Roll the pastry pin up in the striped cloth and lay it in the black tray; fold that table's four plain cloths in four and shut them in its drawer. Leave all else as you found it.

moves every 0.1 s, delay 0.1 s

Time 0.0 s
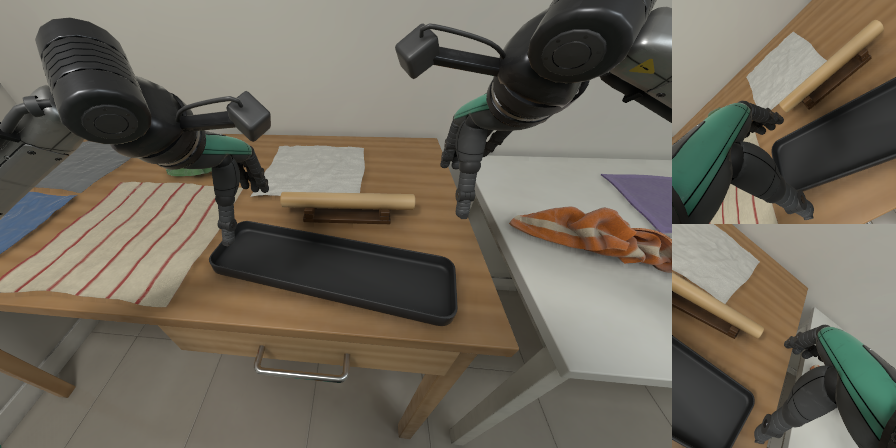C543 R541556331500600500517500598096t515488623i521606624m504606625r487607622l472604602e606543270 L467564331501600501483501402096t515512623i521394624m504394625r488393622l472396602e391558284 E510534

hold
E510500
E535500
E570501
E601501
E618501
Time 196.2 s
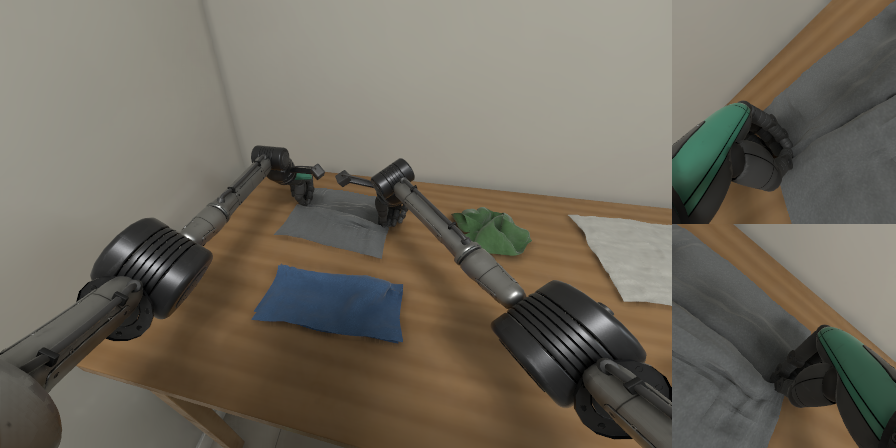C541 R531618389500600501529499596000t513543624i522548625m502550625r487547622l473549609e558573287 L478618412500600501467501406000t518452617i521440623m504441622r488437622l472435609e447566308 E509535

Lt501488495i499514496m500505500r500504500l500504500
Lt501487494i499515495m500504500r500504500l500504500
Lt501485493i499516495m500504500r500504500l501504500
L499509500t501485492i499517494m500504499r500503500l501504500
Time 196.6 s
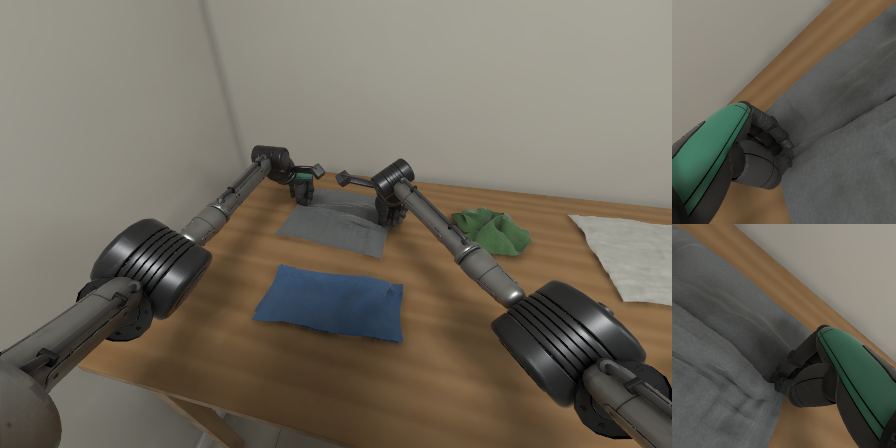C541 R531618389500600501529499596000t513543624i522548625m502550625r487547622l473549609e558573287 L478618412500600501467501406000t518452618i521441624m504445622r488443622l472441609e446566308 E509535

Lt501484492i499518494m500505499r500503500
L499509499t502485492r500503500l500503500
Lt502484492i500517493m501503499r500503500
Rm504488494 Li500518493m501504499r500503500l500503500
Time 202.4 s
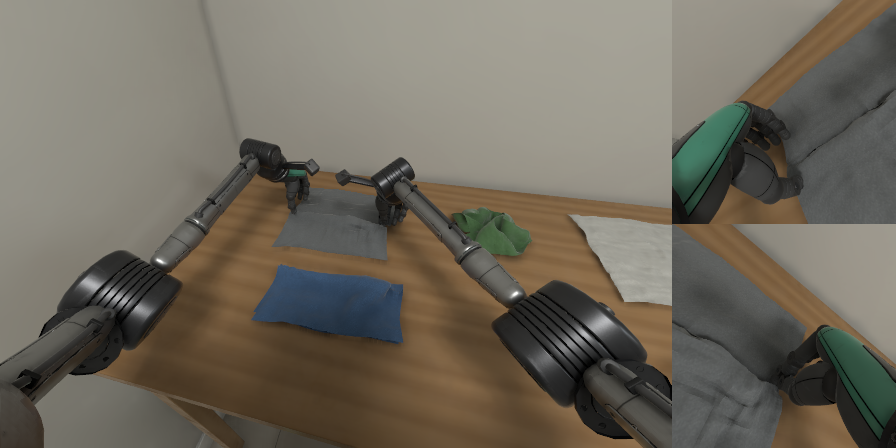C541 R531618389501600501529499596000t513548622i521546624m508552627r487547622l473549609e558573287 L475612404501600502470502405047t514484624i522422626m504421626r487422621l472420609e435574303 E509535

hold
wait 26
L501503499
L501506497
L501508497
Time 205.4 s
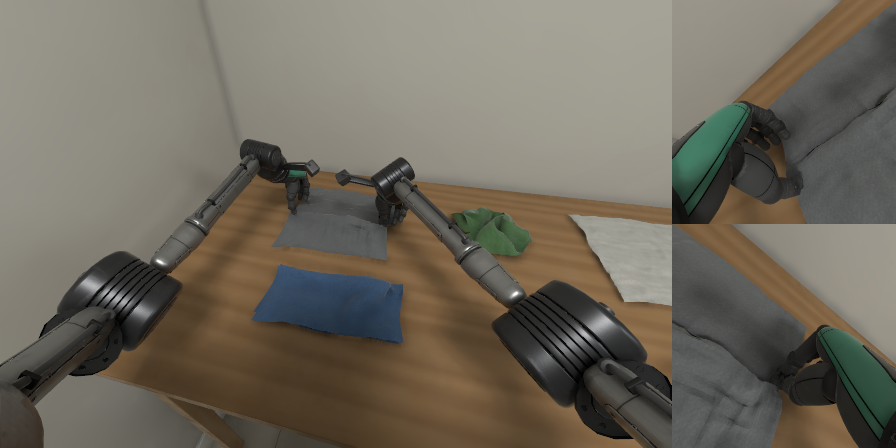C541 R531618389501600501529499596000t513548622i521546624m508552627r487547622l473549609e558573287 L475613404501600502470502405047t514484624i522422626m504421626r487422621l472420609e435575303 E509535

L501507499
L501507500
L500507500
L500505500
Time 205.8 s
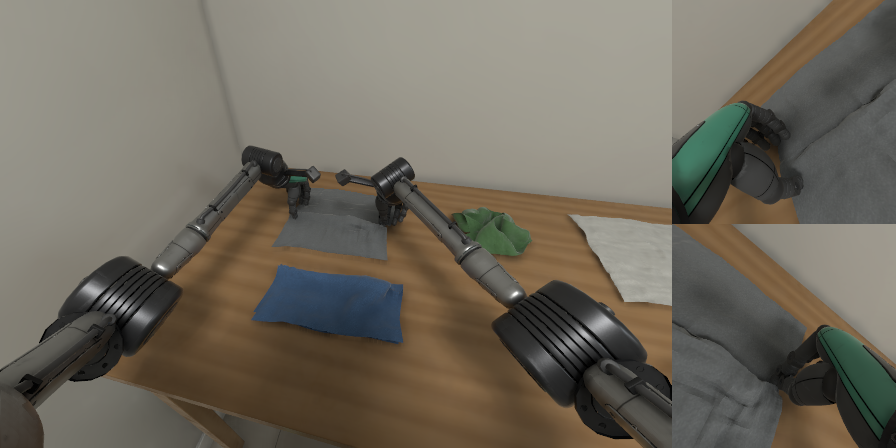C541 R531618389501600501529499596000t513548622i521546624m508552627r487547622l473549609e558573287 L476616403501600502470502405047t514484624i522422626m504421626r487422621l472420609e435576302 E509535

hold
hold
L500500500
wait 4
L500501500
L500503500
L500504500
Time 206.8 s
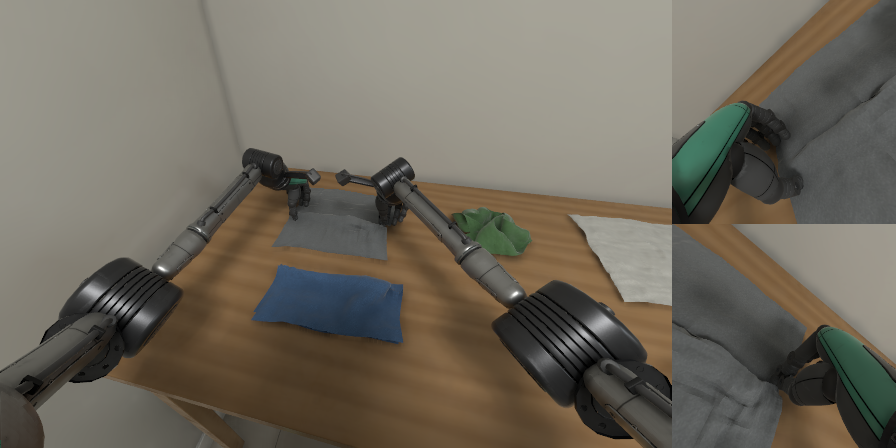C541 R531618389501600501529499596000t513548622i521546624m508552627r487547622l473549609e558573287 L476617403501600502470502405047t514484624i522422626m504421626r487422621l472420609e435576302 E509535

L500505500
L500504501
L500505500t501500500
Rt506528484 L500506500m500500499
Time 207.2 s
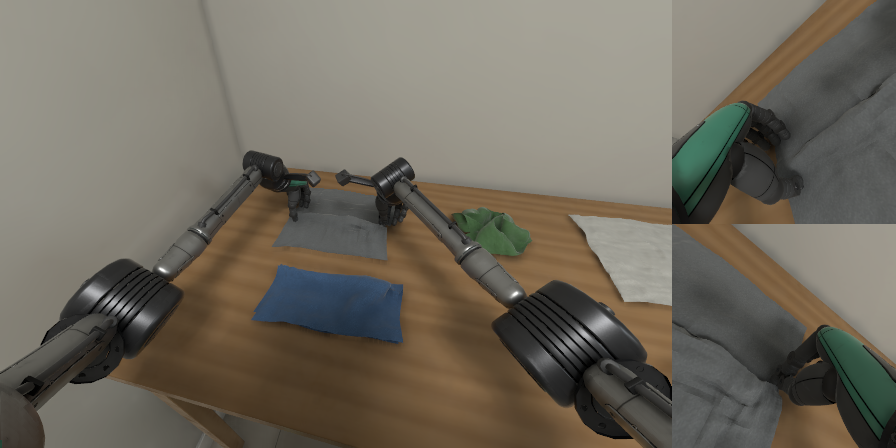C541 R531618389500600501529499596000t513548622i521546624m508552627r487547622l473549609e558573287 L476618404501600502470502405048t514485624i522422626m504422626r487422621l472420609e436577302 E509535

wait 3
L500505500
Li499500500m500500501
hold
Lt502500501
hold
hold
L500506500
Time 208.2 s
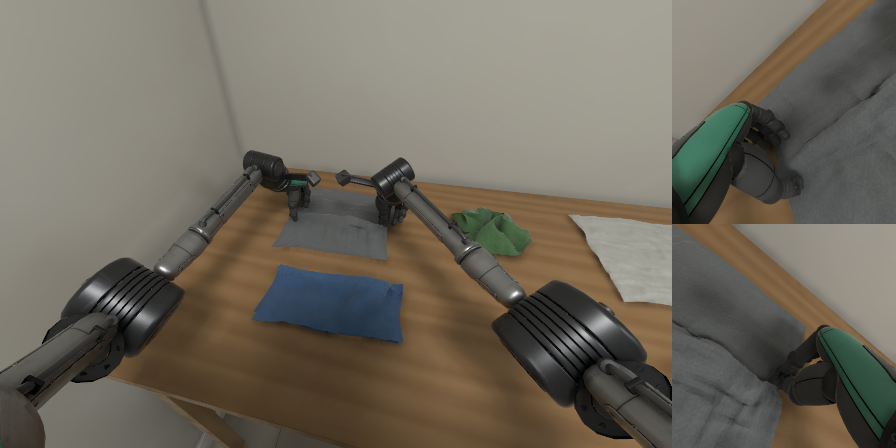C541 R531618389501600501529499596000t513548622i521546624m508552627r487547622l473549609e558573287 L476618404500600502470502405048t515485625i521422626m504422626r487422621l472420609e436576302 E509535

hold
Lt502500500
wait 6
Lm500500499
hold
L500505500499500500500t503500500
hold
L501506500m500500501
hold
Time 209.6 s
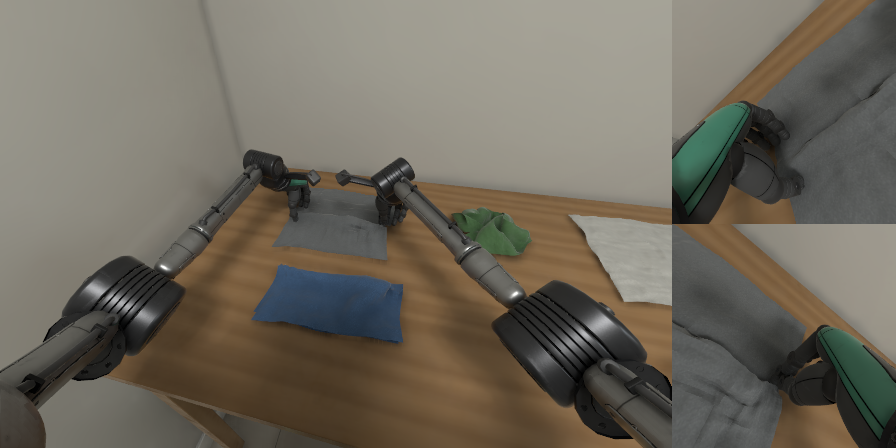C541 R531618389501600501529499596000t513548622i521546624m508552627r487547622l473549609e558573287 L476618404500600501469501405048t516485624i521422626m504422625r487422621l472420609e436576302 E509535

Li501499500
hold
Lt501500500
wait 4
Lt501499500
Lm499499500
Li499500500
Lt500494500i500506500m500506500r500505500l500506500
Lt500489500i500511500m500511500r500511500l500512500
Lt500488500i500512500m500512500r500512500l500512500
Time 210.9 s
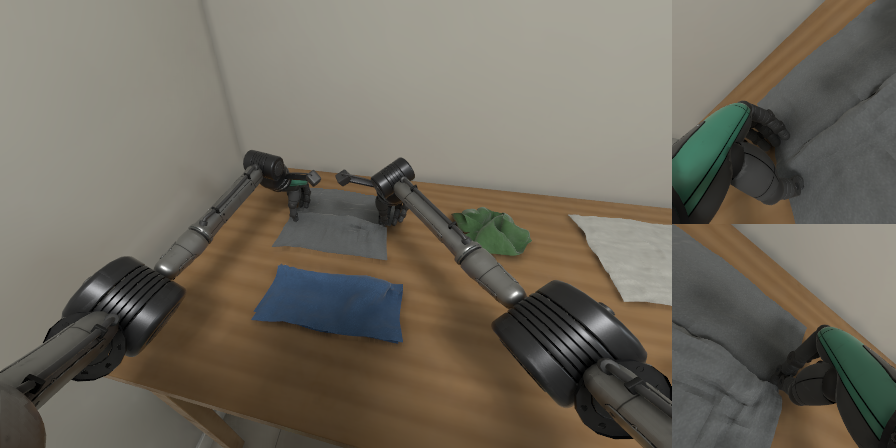C541 R531618389500600501529499596000t513548622i521546624m508552627r487547622l473549609e558573287 L476618404501600501469501405040t515482624i521426626m504427625r487427621l472426609e436576302 E509535

Lt500489500i500506500m500505500r500505500l500505500
Lt500496500i500505500m500504500r500504500l500503500
L499505500t501496500r500502500
Lt501494499i500504499r500505500l500504500
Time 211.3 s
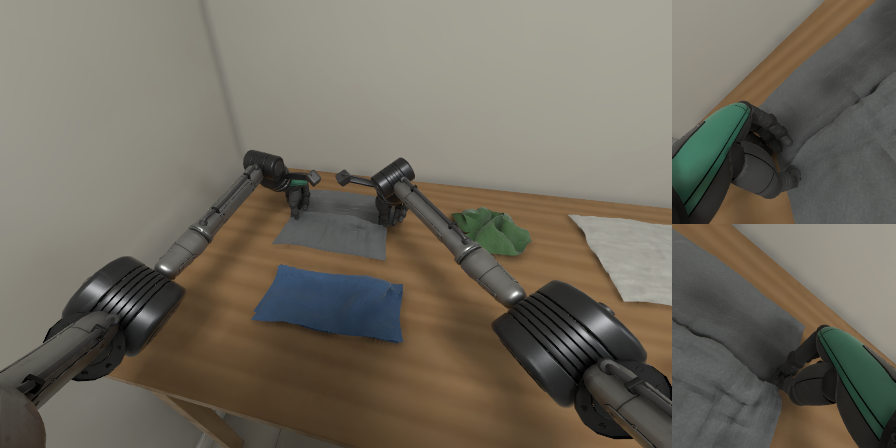C541 R531618389500600501529499596000t513548622i521546624m508552627r487547622l473549609e558573287 L476618404501600501470501405026t515476625i521434626m504435625r487434621l472433609e436576302 E509535

Lt502480495i499510497m501505498r500506500l500506500
Lt503471490i499514495m501507497
L500505501t502480493i500510497m500505498r500504500l500504500
Lt500496499i500503500r500503500
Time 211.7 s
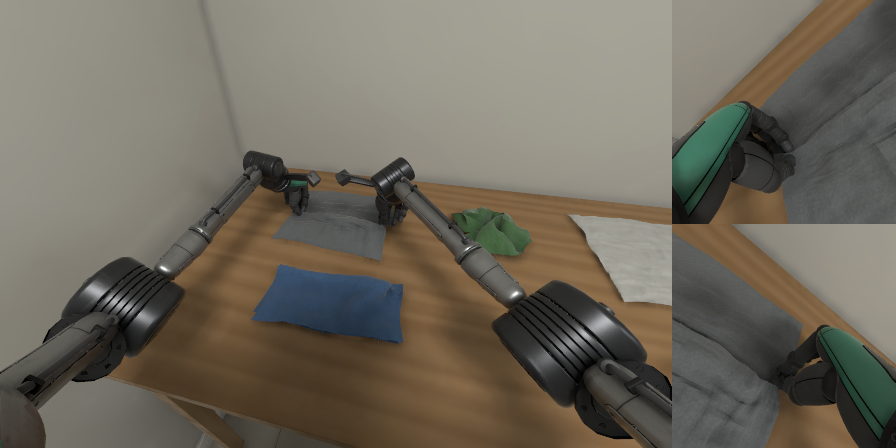C541 R531618389501600501529499596000t513548622i521546624m508552627r487547622l473549609e558573287 L475618404501600501470501405000t516457620i520443623m504441623r487440621l472439609e436576302 E509535

Lt500502501i500501501m500500501l501502500
L501505500t500504502i500500501r500502500l501502500
Lt499505502i500499501m500500502r500502500l500503500
Lt499505502r500502500
Lr500502500l500502500
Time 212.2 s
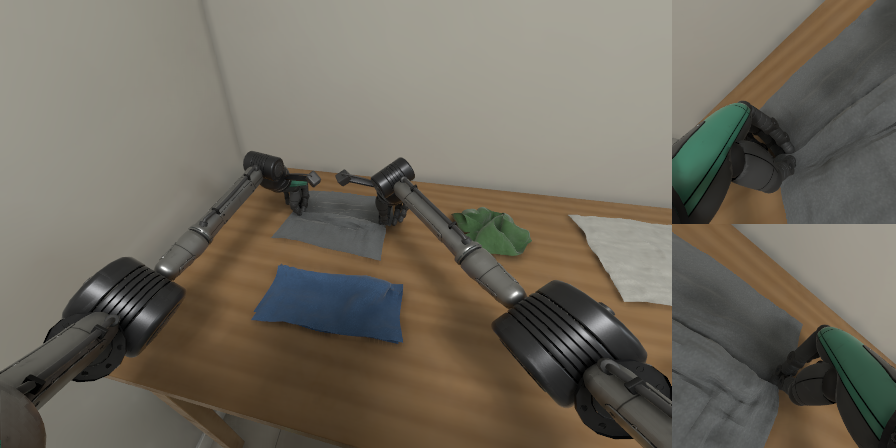C541 R531618389501600501529499596000t513548622i521546624m508552627r487547622l473549609e558573287 L476618404501600502470502405004t516462622i520445624m504442624r487443622l472442609e436576302 E509535

Lt500503501r500502500
Lt500504501i500497501
Ll500501500
hold
Lt500504501
hold
hold
hold
Lm500498501
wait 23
Lt500502501m500499501
L499505499t501492498i500503499m500502500
Lt502480493i500510497m500505498
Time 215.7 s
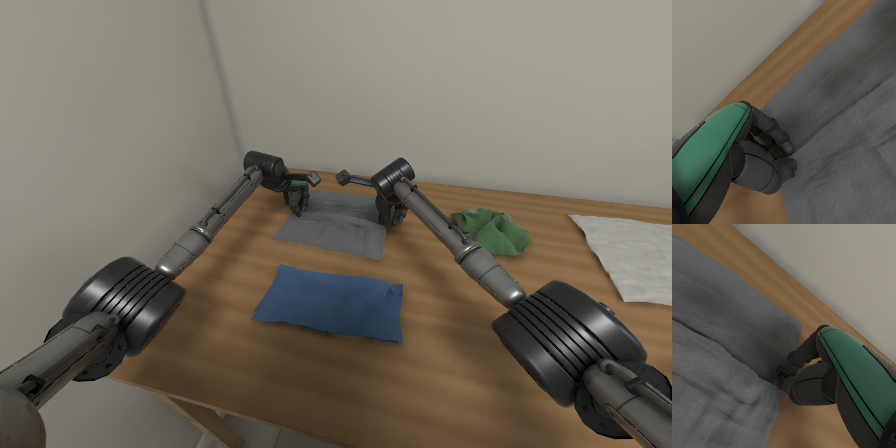C541 R531618389500600501529499596000t513548622i521546624m508552627r487547622l473549609e558573287 L476618404501600502470502405006t515464623i520444624m504442624r487446622l472444609e436576302 E509535

L500504500t504472487i500515494m500507497
L500503500t503474487i499515494m500507497r500501500l500501500
Lr500502500
Li498516494m501507498l500502500
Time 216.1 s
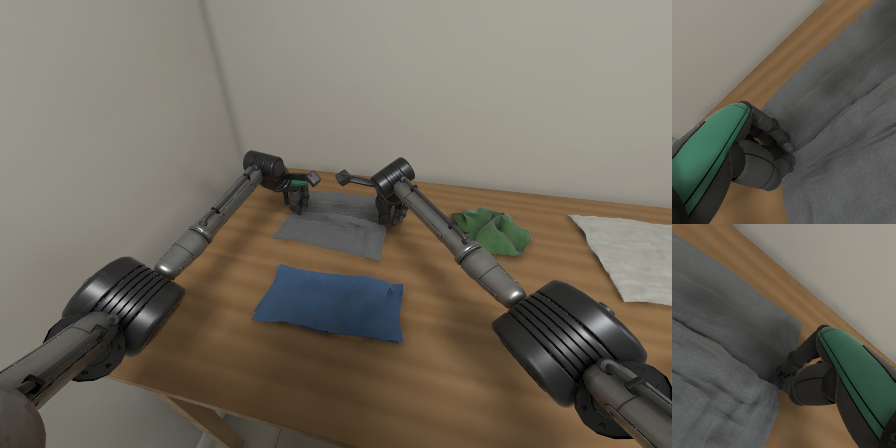C541 R531618389501600501529499596000t513548622i521546624m508552627r487547622l473549609e558573287 L476618404501600501470502405000t515458622i520444624m504445623r487447622l472445609e436576302 E509535

Lt504475487i500517493r500502500
L499503500t504474487r500502500l500502500
Lt504473487i500518493m500507497
Lr500502500l500502500
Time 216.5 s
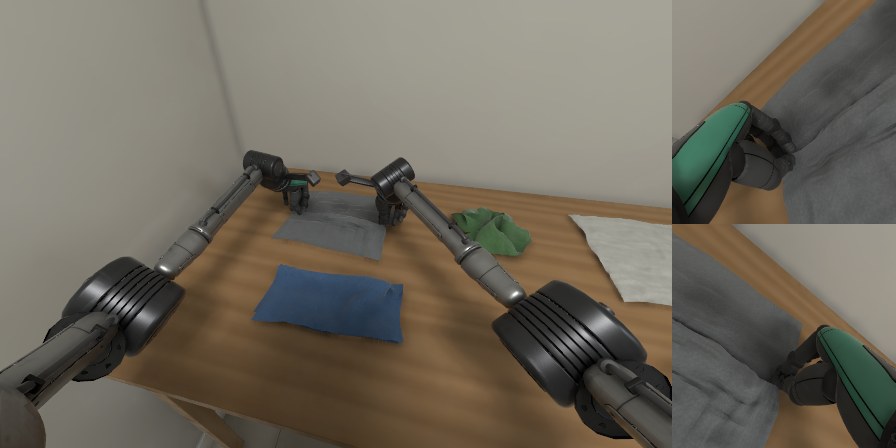C541 R531618389501600501529499596000t513548622i521546624m508552627r487547622l473549609e558573287 L475618404501600501470502405000t516458622i525446625m504445625r487449622l472447609e436576302 E509535

Lt503473486m500509496
Li492513494m501510496r500502500l501502500
L500502500
Lt504475487i493514493
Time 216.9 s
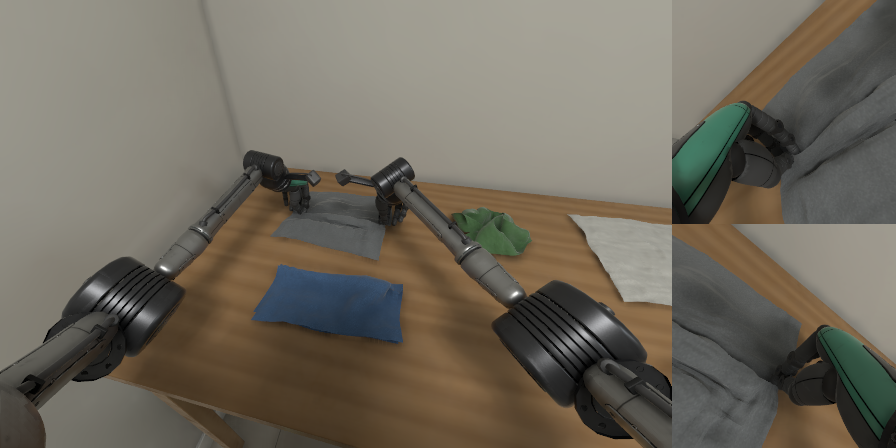C541 R531618389500600501529499596000t513548622i521546624m508552627r487547622l473549609e558573287 L476618404501600501469501405000t513454621i522447625m504445625r487451622l473449609e436576302 E509535

Li497517492
Lm501511495
Li501519491
Li496518492r500501500l500501500
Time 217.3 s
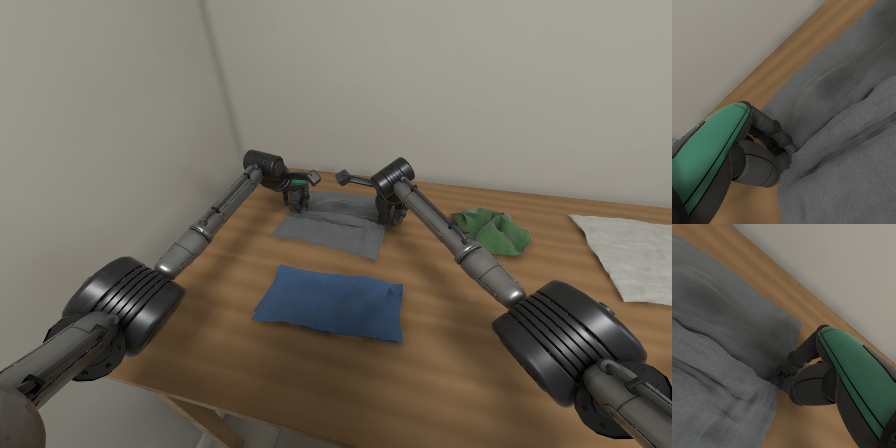C541 R531618389500600501529499596000t513548622i521546624m508552627r487547622l473549609e558573287 L476618404501600501470501405000t512454621i523448625m504444626r487451622l473449609e436576302 E509535

Lt507476487i496517492
R500500500 L499502500
R500498500 L499500500t507475487
R501496500 L499497500
R500493500 L499493500
